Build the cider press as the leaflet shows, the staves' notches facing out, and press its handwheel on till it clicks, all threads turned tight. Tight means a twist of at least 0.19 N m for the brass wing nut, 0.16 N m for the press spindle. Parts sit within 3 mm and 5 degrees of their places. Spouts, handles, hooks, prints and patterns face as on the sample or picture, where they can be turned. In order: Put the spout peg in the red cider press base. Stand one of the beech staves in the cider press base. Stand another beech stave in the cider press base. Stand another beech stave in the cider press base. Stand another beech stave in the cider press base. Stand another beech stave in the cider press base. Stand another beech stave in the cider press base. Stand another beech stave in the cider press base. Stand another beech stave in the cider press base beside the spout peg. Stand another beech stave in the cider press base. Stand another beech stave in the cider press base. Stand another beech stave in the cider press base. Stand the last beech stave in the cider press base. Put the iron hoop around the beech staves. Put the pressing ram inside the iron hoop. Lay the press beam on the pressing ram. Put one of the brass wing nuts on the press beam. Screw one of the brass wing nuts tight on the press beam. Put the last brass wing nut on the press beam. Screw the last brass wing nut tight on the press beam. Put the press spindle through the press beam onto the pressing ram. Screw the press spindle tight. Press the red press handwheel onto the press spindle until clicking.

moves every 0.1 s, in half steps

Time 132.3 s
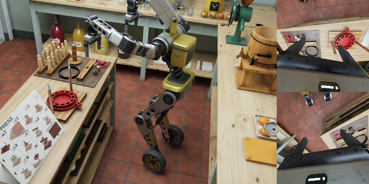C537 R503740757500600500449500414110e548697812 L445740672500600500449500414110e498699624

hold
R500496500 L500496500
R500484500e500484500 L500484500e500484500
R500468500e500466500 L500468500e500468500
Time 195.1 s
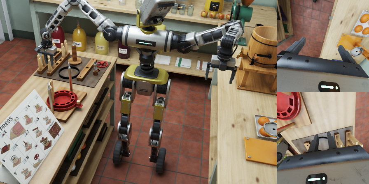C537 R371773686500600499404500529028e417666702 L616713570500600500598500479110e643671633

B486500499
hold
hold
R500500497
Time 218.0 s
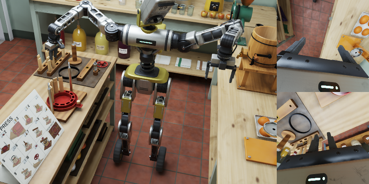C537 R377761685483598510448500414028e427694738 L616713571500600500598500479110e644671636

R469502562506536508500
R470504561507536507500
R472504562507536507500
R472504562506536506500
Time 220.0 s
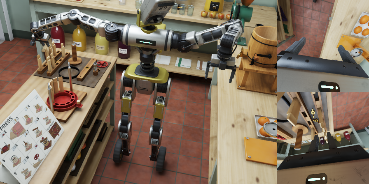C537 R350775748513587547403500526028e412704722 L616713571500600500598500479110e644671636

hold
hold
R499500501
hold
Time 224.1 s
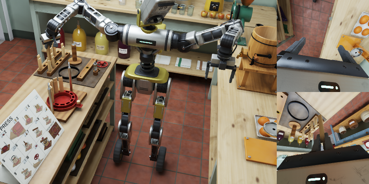C537 R374739678464586536430500429013e419687726 L616713571500600500598500479110e644671636

R572504411499464499500e479496467
R575508417500466500500e476494462
R578512419500466500500e472500455
R579518426499468499500e470502450
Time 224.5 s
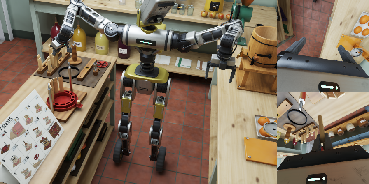C537 R390741660456586525451500413013e414686718 L616713571500600500598500479110e644672636

R576526438500472497500e469512446
R559536455500476497500e476510453
R533546473499480499500e489500475
R511564489500488500500
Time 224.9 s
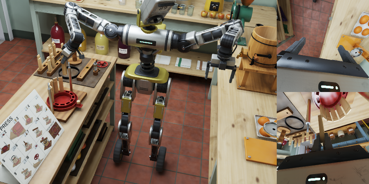C537 R402747650453586517466500406013e408687709 L616713571500600500598500479110e644671636

R503586497500494500500
R500600500
R500602500
R500584500
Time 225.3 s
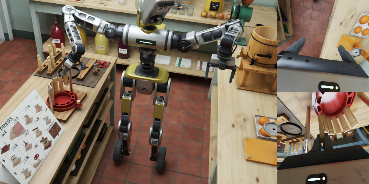C537 R403768649452586515470500405013e405692703 L616713571500600500598500479110e644671636

R500556500
R500530500
R500512500
R500502500
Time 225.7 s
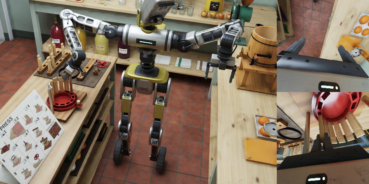C537 R403777649452586515470500405013e403697700 L616713571500600500598500479110e644671636

hold
hold
R503508500
R503520500
R503532500
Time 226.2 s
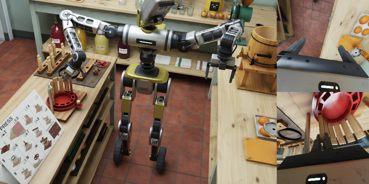C537 R403779650452586515470500405013e403698699 L616713571500600500598500479110e644671636

R500538500
R500536500
R500530500
R501518501
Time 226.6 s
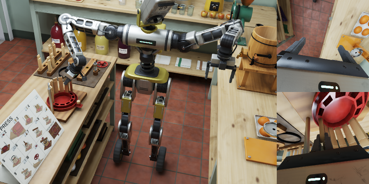C537 R403786649452586515470500405013e402703697 L616713571500600500598500479110e644671636

hold
hold
hold
R500502500500500500515
hold
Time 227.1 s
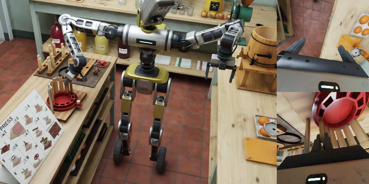C537 R403787650452586515470500405019e402703697 L616713571500600500598500479110e644671636

hold
hold
R500492500
R500478500
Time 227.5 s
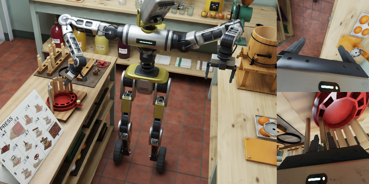C537 R403786650452586515470500405028e402703697 L616713571500600500598500479110e644671636

R499452499499502499500
R497424500499504496500
R483412500499512493500
R455418500496522487500e523452542
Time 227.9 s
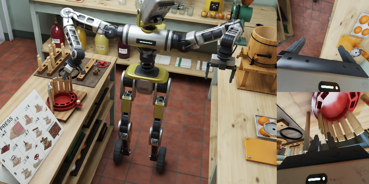C537 R403775650454587515468500405028e405693702 L616713571500600500598500479110e644671636

R428444510493528482500
R412474525490530479500
R418502548489532480500
R439524572489532483500
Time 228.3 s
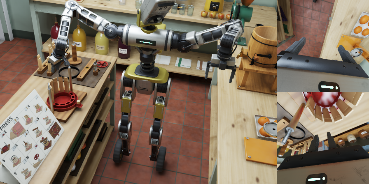C537 R385765655472594518446500416028e410684711 L616713571500600500598500479110e644671636

R465536586487530484500
R489536591486528486500
R507530578489522489500
R511520554493516493500
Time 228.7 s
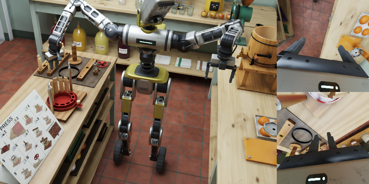C537 R381772673486598513430499429028e417678719 L616713571500600500598500479110e644671636

R508512528
R504504510
R501500501501500499500
hold
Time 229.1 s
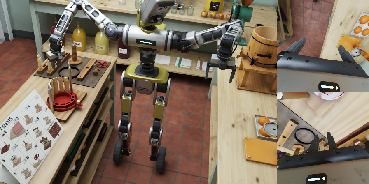C537 R383774677488598512427500431028e419677720 L616713571500600500598500479110e644671636

hold
B497500500
B487500500
B473500500
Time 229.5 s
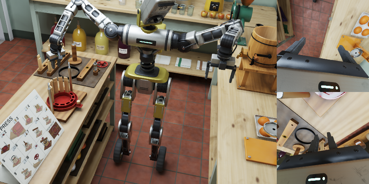C537 R383774678488598513427500431028e419677722 L616714572500600500598500479110e644671638

B459500499
B448500499
B441500499
B439500499
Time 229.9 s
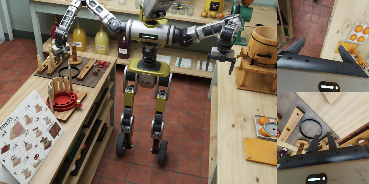C537 R387774699488598513427500431028e424677743 L621713593500600500598500479110e648671658

B441500499
B447500500
B456500500
B468500500
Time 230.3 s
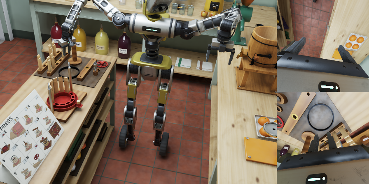C537 R392774723488599512427500431028e429677766 L625713616500600500598500479110e653671681

B482500499
hold
hold
hold
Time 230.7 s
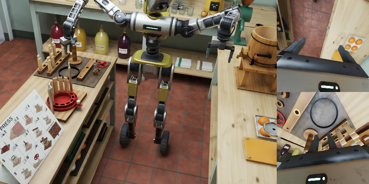C537 R393774727488598513427500432028e430677771 L626713620500600500598500479110e654672685

hold
hold
hold
hold
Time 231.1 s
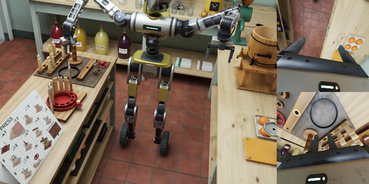C537 R393774727488598513427500432028e430677770 L626713620500600500598500479110e654671685

R494498508499504499500
R487498518496510496500
R476496533490518493500
R467494544486524489500
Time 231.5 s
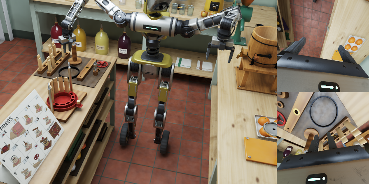C537 R392774730491599511424500435028e431678772 L626713620500600500598500479110e654671685

R463492551482530487500
R462492552480532489500
R460492551482532490500
R462494549482532490500
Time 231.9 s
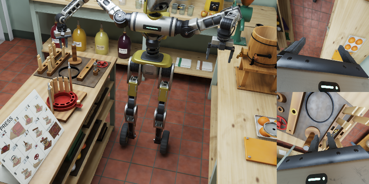C537 R383772741501600498411500454028e434681778 L626713620500600500598500479110e654671685

R463496548480532492500
R462496547479532493500
R460496548479532496500
R460496548479532496500
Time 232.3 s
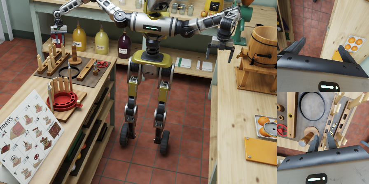C537 R374771752504598480402500479028e435687782 L626713620500600500598500479110e654671685

R458498548480532497500
R458500548479532499500
R456502549477532500500
R455504551479532501500
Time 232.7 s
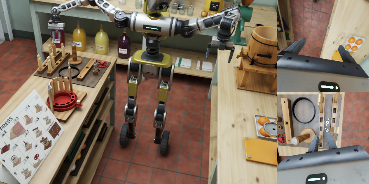C537 R365770763499593464400500503028e434696784 L626713620500600500598500479110e654671685

R456510549480532503500
R460516545483528503500
R472518531486520503500
R483518514492512503500
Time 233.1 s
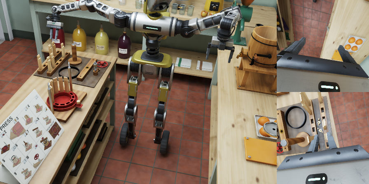C537 R357773772489587452403500523028e431707783 L626713620500600500598500479110e654672685

R494512506
R499504501500502500500
hold
hold
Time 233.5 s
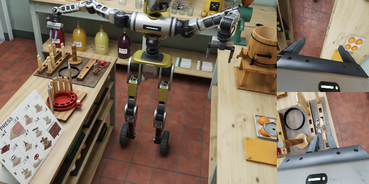C537 R356775773487587452403500526028e431709783 L626713620500600500598500479110e654671685

R499510499
R499520496501502501500
R499538496
R500552500
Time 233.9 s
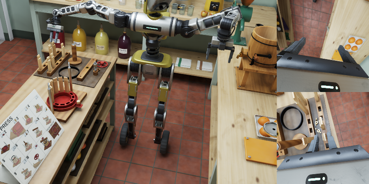C537 R356781772486587452404500527028e431711782 L626713620500600500598500479110e654671685

R499560501
R499558501
R500544500
R500526500
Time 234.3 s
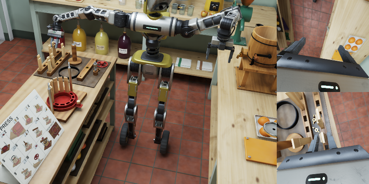C537 R356791772486587452404500527028e429719779 L626713620500600500598500479110e654671685

R500512500
R500504500
hold
R500500500500500500472
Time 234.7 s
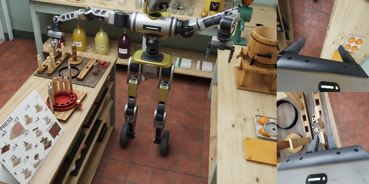C537 R356793772486587452404500527028e428721778 L626713620500600500598500479110e654671685

hold
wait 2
R500498500
R500486500
R501470501
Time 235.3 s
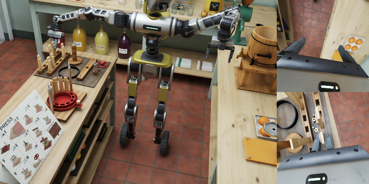C537 R356791772486587452404500527013e428720779 L626713620500600500598500479110e654671685

R501448501
R500430500499502499500
R499410499499510499500
R500398497500520500500
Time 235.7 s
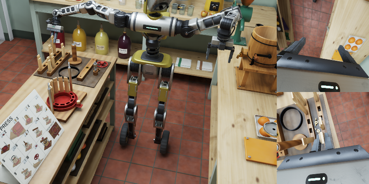C537 R356777772485587453405500530013e431709783 L626713620500600500598500479110e654671685

R508396486499528501500
R518402470499534501500e559408534
R534426449500536500500e566410527
R550454431500536500500e561410513
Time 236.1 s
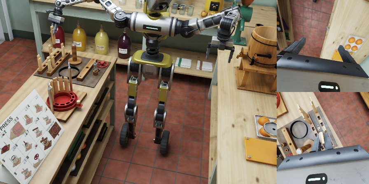C537 R360757766474587458414499552013e443689790 L626713620500600500598500479110e654671685

R558484419497536500500
R561508417497536500500
R558528417499538499500
R557538421499538499500
